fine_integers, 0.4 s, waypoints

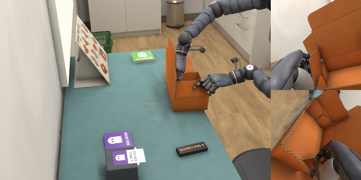R 559 -136 39, 26 -5 -96, 19 98 1, 0, tips 19 37 105, 19 51 107, 7 45 63, -10 43 56, -22 42 51. L 478 82 101, 61 -16 -78, -79 -24 -57, 58, tips 15 3 124, 15 -96 126, 6 -44 74, -10 -40 66, -21 -39 59. Base. Camera 875 1506 952, -5 -87 -50, -100 8 -4
55854,-13579,3868,2791,28572,-280,0,1853,3721,10466,1922,5144,10730,652,4474,6273,-992,4313,5586,-2197,4168,5058,47848,8211,10146,-21005,17368,-8761,5785,1528,284,12400,1531,-9635,12570,632,-4368,7440,-955,-4036,6577,-2122,-3948,5922,0,0,0

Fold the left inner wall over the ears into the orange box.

55630,-13783,2367,2741,28735,-398,58,2058,5832,9120,2419,3143,9147,651,4468,6294,-1009,4295,5574,-2142,4126,5092,48750,7257,9473,-18877,21330,-8185,5546,1630,93,12433,1631,-9535,12570,634,-4371,7421,-961,-4049,6533,-2085,-3957,5891,0,0,0
